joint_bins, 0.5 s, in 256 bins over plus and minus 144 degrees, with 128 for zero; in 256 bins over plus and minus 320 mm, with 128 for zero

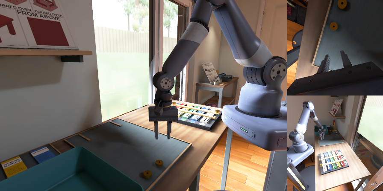R joints -4 48 98 -1 35 -81, 474 26 81, -1 -1 -100, 100 -8 -1, 37. Torso joints 577. Base. Camera 589 591 395, -7 -97 -24, -100 7 -1

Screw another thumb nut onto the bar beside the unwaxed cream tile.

120 133 122 128 129 109 85 128 128 128 128
